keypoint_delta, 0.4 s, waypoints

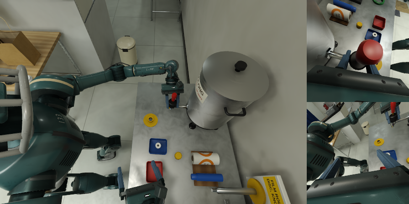R -50 547 39, -33 46 82, 93 30 21, 110. L 111 689 360, 6 74 -67, -100 0 -9, 43. Base. Camera 839, 1 87 48, 100 -1 0

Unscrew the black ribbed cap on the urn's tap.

R500500500 L453499474641500526582500597 B500500500
